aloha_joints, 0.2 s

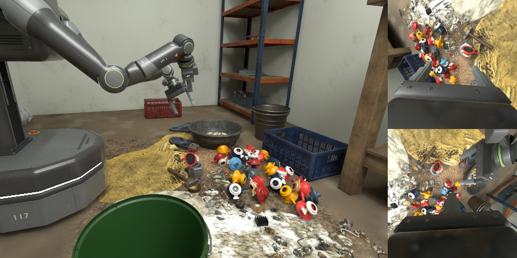R joints 45 3 75 29 -96 31, 666 -83 493, 26 44 -86, 16 86 49, 0. L joints 39 -7 63 13 -76 63, 668 37 380, 34 -33 -88, -68 55 -48, 101. Torso joints 291. Camera 399 -1022 625, 28 91 -31, 96 -29 1
[0.684, -0.119, 1.101, 0.220, -1.330, 1.094, 0.92, 0.782, 0.051, 1.306, 0.512, -1.673, 0.547, 0.00, 0.291]

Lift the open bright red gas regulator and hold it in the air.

[0.687, -0.121, 1.110, 0.218, -1.341, 1.099, 0.92, 0.789, 0.053, 1.314, 0.514, -1.685, 0.555, 0.00, 0.267]
